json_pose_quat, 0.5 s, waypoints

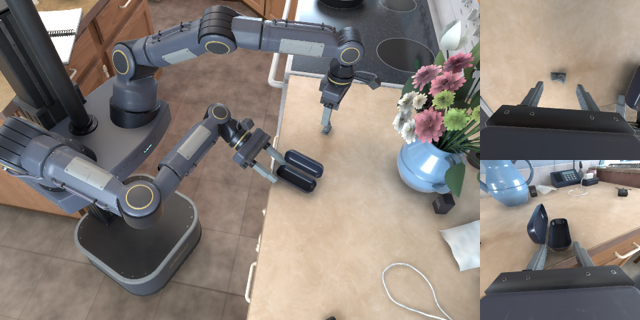R 591 161 16, 93 -1 -38, -1 -100 0, 53. L 635 381 74, 2 -1 -100, 2 -100 1, 66. Camera 798 -363 791, -32 51 -80, 84 54 0
{"right": {"position": [0.591, 0.161, 0.016], "rotation": [0.003, 0.830, -0.004, 0.558], "gripper": 0.053}, "left": {"position": [0.635, 0.381, 0.074], "rotation": [0.005, 1.000, 0.008, 0.011], "gripper": 0.066}}

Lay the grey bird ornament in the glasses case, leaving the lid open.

{"right": {"position": [0.595, 0.160, 0.016], "rotation": [0.002, 0.843, -0.005, 0.538]}, "left": {"position": [0.639, 0.383, 0.015], "rotation": [0.002, 1.000, 0.016, 0.001]}}
